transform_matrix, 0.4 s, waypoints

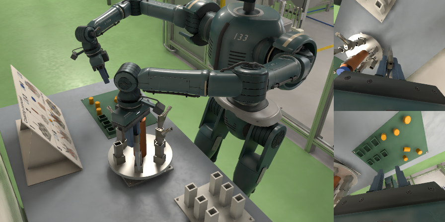R 387 -404 183, -26 14 -96, -45 -89 -1, 32. L 560 87 259, -1 1 -100, 95 32 -1, 16. Base. Camera 945 751 895, -50 -65 -57, -80 60 1
right matrix: 0.855 -0.449 -0.259 0.387 -0.427 -0.894 0.137 -0.404 -0.293 -0.006 -0.956 0.183; gripper: 0.032
left matrix: -0.319 0.948 -0.010 0.560 0.948 0.319 0.008 0.087 0.011 -0.007 -1.000 0.259; gripper: 0.016
base: 0.000 0.000 0.000

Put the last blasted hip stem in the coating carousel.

right matrix: 0.855 -0.449 -0.259 0.387 -0.427 -0.894 0.137 -0.404 -0.293 -0.007 -0.956 0.183
left matrix: -0.695 0.719 -0.003 0.567 0.719 0.695 0.002 0.026 0.004 0.000 -1.000 0.267; gripper: 0.000
